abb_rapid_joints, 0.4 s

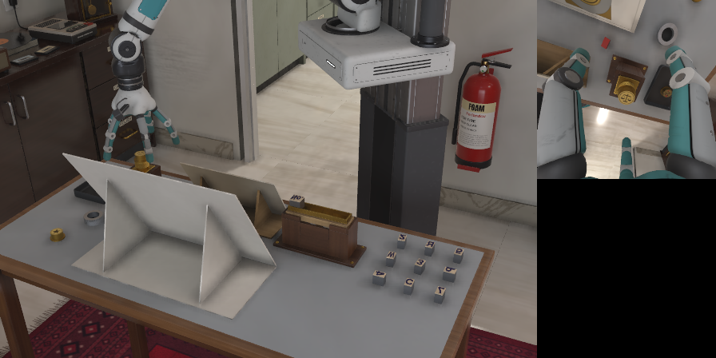R joints 0 46 96 0 38 81, 623 -2 169, 0 0 -100, 15 -99 0, 158, tips 0 -89 147, 87 -28 146, 52 72 147, -52 72 147, -86 -28 146. Torso joints 788. Base. Camera 738 1524 880, -25 -84 -48, -95 30 -3
MoveAbsJ [0.3,46.2,96.0,0.2,37.6,80.8], vmax, fine, tool0;
g_MoveTo 158.1;
Set_thumb [0.0,-88.8,147.2];
Set_index [86.8,-28.1,146.4];
Set_middle [52.3,72.2,147.0];
Set_ring [-52.3,72.1,147.0];
Set_little [-86.0,-28.1,146.0];
Set_torso [788.5];
Set_base [0.0,0.0,0.0];

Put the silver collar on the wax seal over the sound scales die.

MoveAbsJ [0.1,45.4,95.2,0.1,39.2,73.5], vmax, fine, tool0;
g_MoveTo 148.9;
Set_thumb [0.0,-78.4,146.7];
Set_index [79.2,-25.9,146.7];
Set_middle [48.6,66.7,146.8];
Set_ring [-48.6,67.6,146.8];
Set_little [-77.7,-24.9,147.1];
Set_base [-0.1,0.0,0.0];
